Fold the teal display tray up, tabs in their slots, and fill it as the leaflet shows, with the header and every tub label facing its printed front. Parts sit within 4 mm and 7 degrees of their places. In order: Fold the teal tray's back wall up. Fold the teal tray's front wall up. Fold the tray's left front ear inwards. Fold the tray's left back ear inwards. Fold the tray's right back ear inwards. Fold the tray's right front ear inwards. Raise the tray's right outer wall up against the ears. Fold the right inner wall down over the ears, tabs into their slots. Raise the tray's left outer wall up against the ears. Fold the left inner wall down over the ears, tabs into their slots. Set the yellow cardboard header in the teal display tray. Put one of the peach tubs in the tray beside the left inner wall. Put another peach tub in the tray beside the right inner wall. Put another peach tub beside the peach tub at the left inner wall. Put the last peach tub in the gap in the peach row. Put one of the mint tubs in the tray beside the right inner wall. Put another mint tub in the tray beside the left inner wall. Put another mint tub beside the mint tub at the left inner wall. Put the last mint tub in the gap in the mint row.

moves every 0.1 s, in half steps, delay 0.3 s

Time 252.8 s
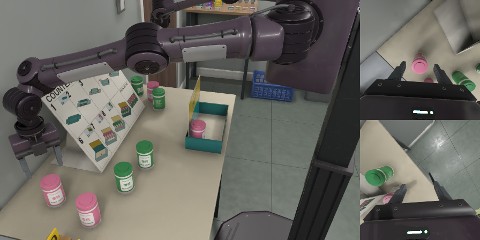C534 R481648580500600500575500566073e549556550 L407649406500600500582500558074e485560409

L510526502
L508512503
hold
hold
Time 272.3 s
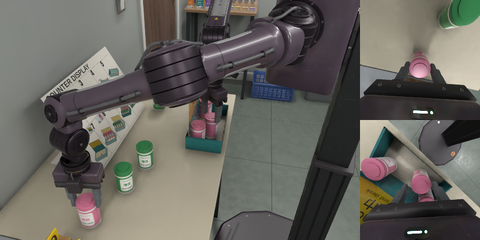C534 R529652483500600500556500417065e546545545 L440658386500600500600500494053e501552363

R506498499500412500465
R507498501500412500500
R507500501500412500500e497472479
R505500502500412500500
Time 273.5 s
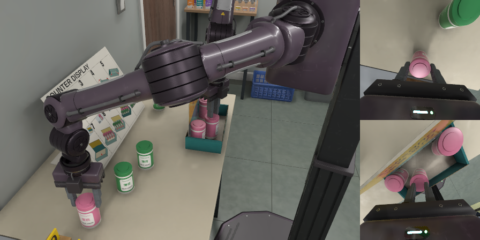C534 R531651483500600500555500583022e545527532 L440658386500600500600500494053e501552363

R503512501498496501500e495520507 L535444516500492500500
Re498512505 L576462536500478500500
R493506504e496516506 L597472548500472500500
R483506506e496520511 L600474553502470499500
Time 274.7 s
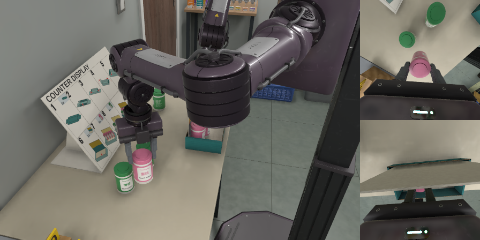C534 R523653485500600500522500598022e545529532 L480636411500600500592500538053e515551350

R499494503 L574482586501470497500e438466568
R502478504 L571484590500470500500e432462584
R509460500 L570484593500470500500e434452606
R520452499 L570486593502468499500e444452617
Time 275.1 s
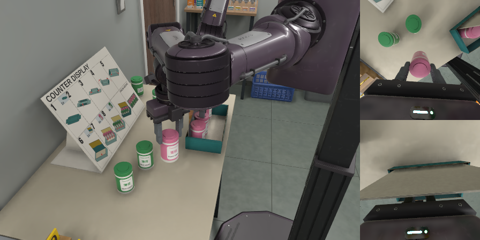C534 R522653485500600500522500598022e545529532 L497632428500600500581500558053e504545361

R528458529 L567488596502468499500e454450629
R536472574 L562492599500470500500e465458642
R540480603 L555496602500470500500e478476638
R537482611e566486588 L554498605502468499500e490496630
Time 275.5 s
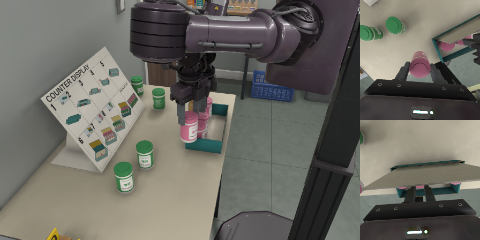C534 R523644486500600500522500598022e549522536 L511629448500600500566500575053e491535387

R536482609e576514610 L549502605502468499500e498506623
R535480608e589540619 L546504602500470500500e510512620
R531478608e604554612 L540506596500472500500e517514607
R529476608e610558593 L537508589502474499500e529496595
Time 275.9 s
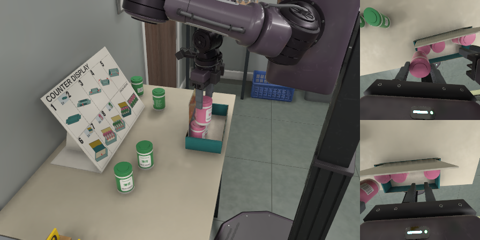C534 R531640508500600500522500597022e564519556 L523629471500600500547500588053e488532417

R522476603e599540565 L528508571502480499500e530488574
R515476593 L518506549503486501500e524498553
R508478572 L508504525502492499500
R507484550 L501500506502496499500
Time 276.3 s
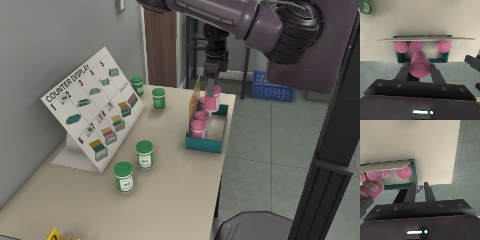C534 R537635532500600499522501597022e587530577 L532631492500600499528501596053e494532438

R504490527
R504496509
hold
hold
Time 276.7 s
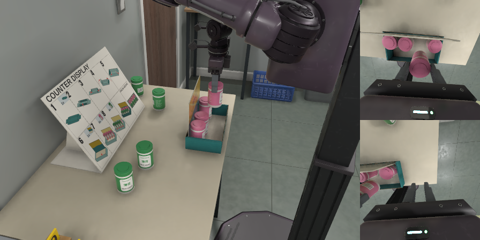C534 R539631547500600500522500597022e598530580 L533632497500600500522500597053e495532441

hold
hold
R498498496 L500500496
R496498493 L498500492
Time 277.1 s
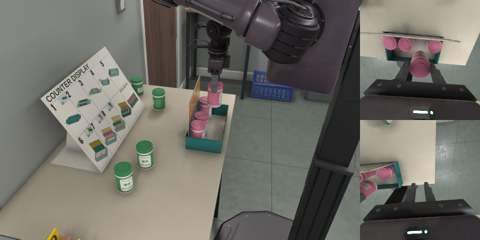C534 R540631547500600500522500597022e598530580 L533632497500600500522500597053e495532441

L498500492
hold
hold
hold
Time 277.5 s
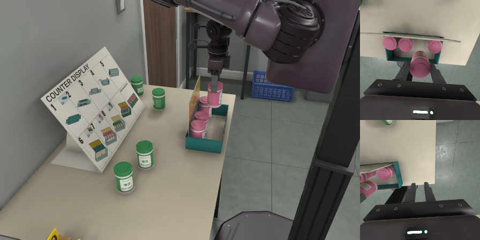C534 R539631547500600500522500597022e597530580 L533632497500600500522500597053e495532441

L502532499
L501566497
L503582496
L501580497
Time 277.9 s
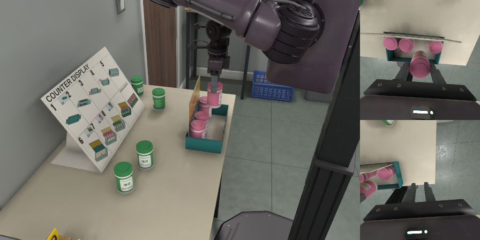C534 R539631547500600500522500597022e597530580 L533635497500600500522500597053e494534442

L503568496
L503550496e505528515
L501532497
L501518497500500500512
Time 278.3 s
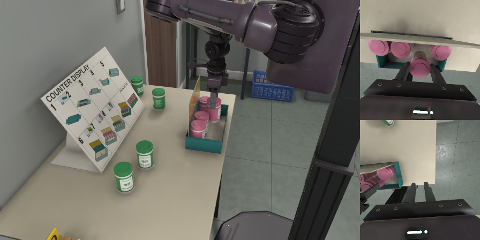C534 R539631547500600500522500597022e597530580 L533652497500600500522500597053e494545446

hold
L501500497
hold
hold
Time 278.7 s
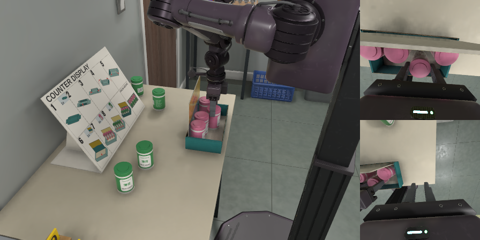C534 R539631547500600500522500597022e597530580 L533658496500600500523500597053e495548447

hold
R465508493500522500540 L509476496
R427518487500544500540 L516456492500500500460
R402524481500556500540 L510468493500500500460
R392526480500562500540 L503490496500500500460
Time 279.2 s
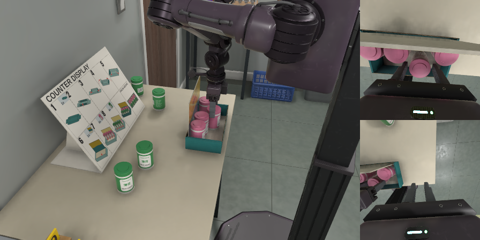C534 R539632547500600500525500597022e594530579 L533657496500600500522500597065e495547447

R389528479500566500540
R389528479501566502538 L504498498500500500462
R390528480501566502500e407538439
R391526482501566502500
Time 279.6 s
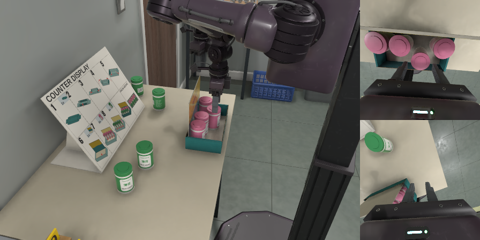C534 R516637543501600500563500577043e573536571 L535652496500600500522500597052e495544447

R397524481501560502500 L501500497
R411522481501552502500
R432518489503542501500 L501508497
R452510492503530501500 L501514497
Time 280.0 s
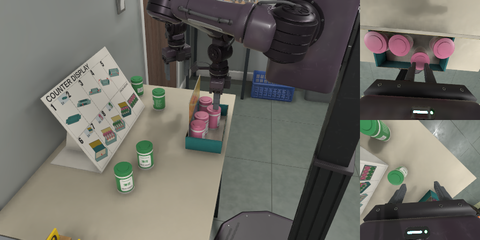C534 R492644540500600499593500537074e555545558 L535651496500600500522500597021e495544447

R476504496501516502500
L500506500
L490506503
L478506504
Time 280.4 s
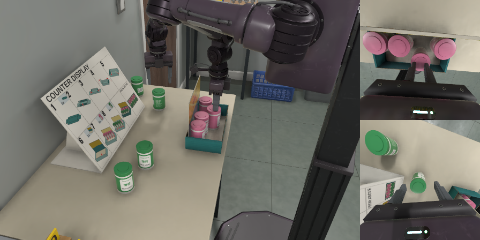C534 R478647537500600500599500510074e547551547 L535653496500600500523500597021e495545447

L470506503
L470506502
R502498499 L470506503
L472506502
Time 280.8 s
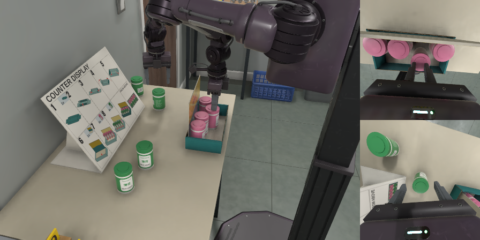C534 R478648537500600500600500509074e547551547 L532653497500600500523500597021e494545446

L479506502
L487506500
hold
L501502497
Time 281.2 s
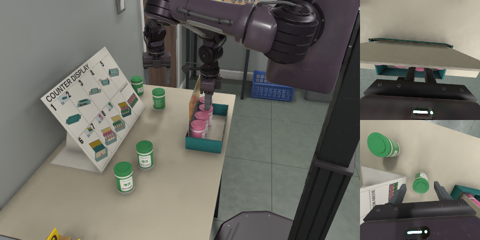C534 R478648537500600500600500509074e547551547 L526653498500600500523500597021e494544444

L501488497
L505470496e503476496
L512456497e502470495
L516454488501502502540
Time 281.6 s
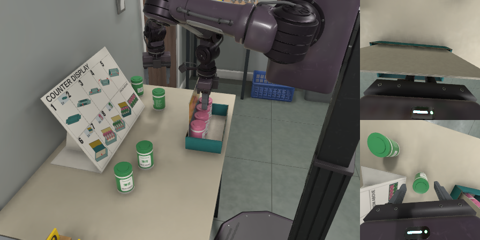C534 R478648537500600500600500509074e547551547 L525653498500600500522500597022e493544444

L506468444500516500540
L489484401500532500540
L475492381500540500540
L466492381500540500540e482472391
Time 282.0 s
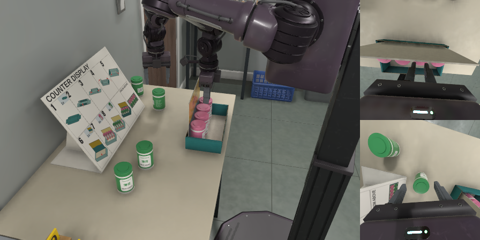C534 R478648537500600500600500509074e547551547 L527644496500600500525500597021e492537439

L453494387500540500540e492472384
L444498396500540500500e495496367
L435502405500540500500e499536353
L425504410498540501500e512558356
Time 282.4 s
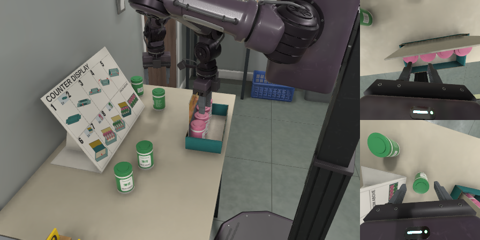C534 R477648537500600500600500509074e547551547 L520642471500600500552500586056e488531415

L414508415498542501500e526544376
L408508425498542501500e531530405
L402508432498540501500e530526425
L402510437498540501500
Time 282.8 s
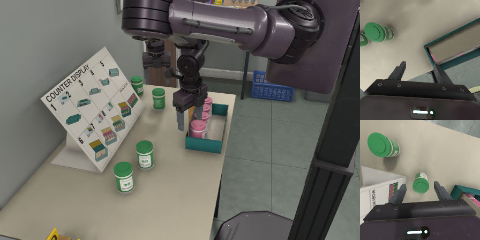C534 R478648537500600500600500509074e547551547 L504643450500600501575500566074e491540383

L401510439500542500500e521518461
L400508442501542502500e514518475
L407508443499538503500
L418506451499532503500
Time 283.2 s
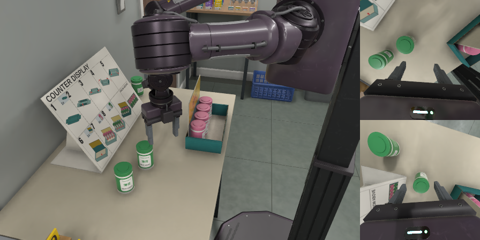C534 R477648537500600500600500509074e547551547 L483645435501600500592499540074e497545369

L438504464500526500500
L458502474500518500500
L480500486499510503500
hold
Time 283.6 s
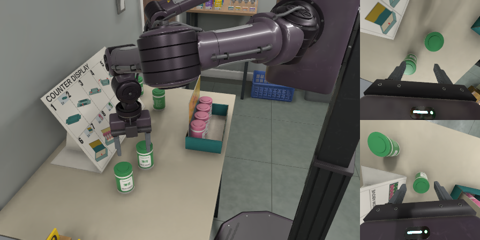C534 R477648537500600500600500509074e547551547 L463647423500600500599499515074e499546367

hold
hold
hold
hold
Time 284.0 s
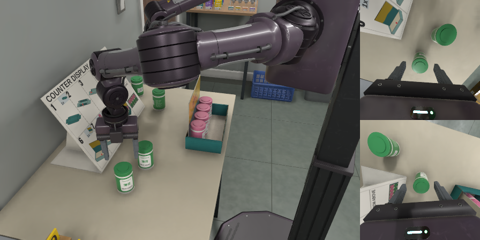C534 R477648537500600500600500509074e547551547 L458648421500600500600500508074e499546367

R505500502 L504498503
R508500503 L504496505
hold
R505498502
hold
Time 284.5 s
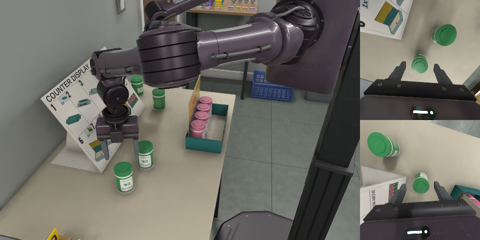C534 R478648537500600500600500509074e547551547 L458648421500600500600500508074e499546367

hold
R505516482
R508532467
R507540474
R505540491500500500472 L504498500
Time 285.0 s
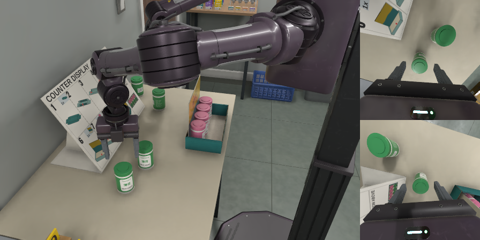C534 R478648537500600500600500509074e547552547 L459648421500600500600500508074e499546367

R504528500
R505514502
R504504503
hold
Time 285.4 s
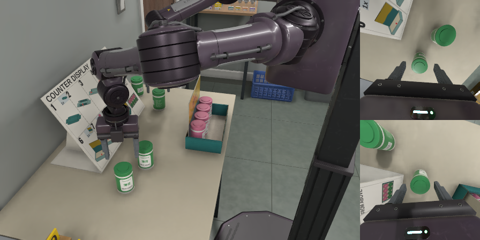C534 R478657533500600500600500509074e546557545 L459648421500600500600500508074e499546367

R504500500
hold
hold
R504500500500500500504
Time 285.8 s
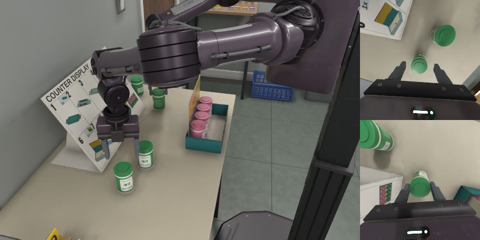C534 R478658533500600500600500509053e546557544 L459648421500600500600500508074e499546367

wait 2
R504486500 L503498501
R504470500
R504450503
R513436503500504500500
R552444506500520500500e533462553
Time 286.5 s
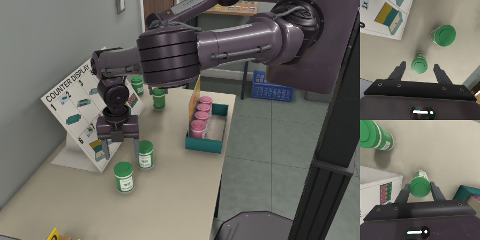C534 R478655533500600500600500509053e546555545 L459648421500600500600500508074e499546367

R595458511500536500500e561468584
R614464515498546501500e574480586
R615464512497548499500e572470569
R614464506499546498500e569468555
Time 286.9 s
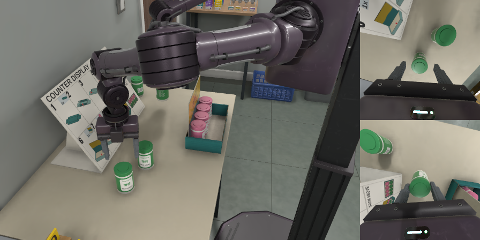C534 R488644534500600501600500495053e554547557 L459648421500600500600500508074e499547367

R613464498501546497500e569466546
R609462486499546498500e567466536
R608464474499548498500e560464526
R598472450499548498500e535474512
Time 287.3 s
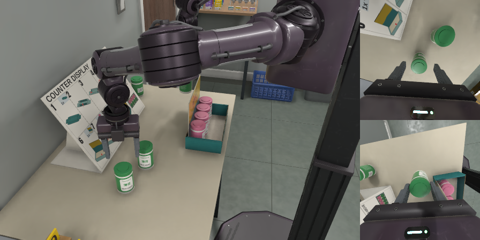C534 R513636535499600500592501461053e572540572 L459648421500600500600500508074e499546367

R583482428499546498500e504490500
R561496416499542498500e474488484
R544504416499538498500e454484469
R531508431499530498500e454494469
